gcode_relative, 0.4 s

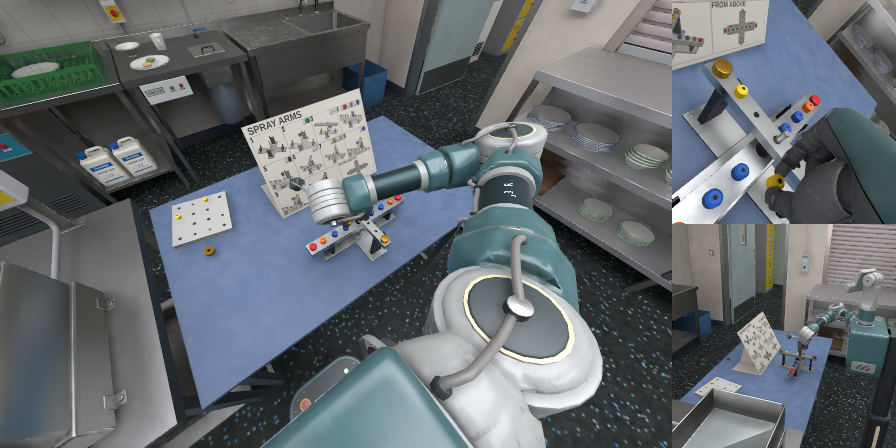R 398 -288 138, 1 -2 -100, 33 -94 2, 2, tips 15 35 124, 16 60 125, 7 45 63, -10 42 56, -22 42 51. Base. Head -35 54. Camera 113 -46 649, 48 -33 -81, -57 -82 0

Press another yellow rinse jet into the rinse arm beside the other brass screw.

G91 G1 X-42.5 Y-53.6 Z11.6 A0.1 B-0.1 C-9.4 S0.0
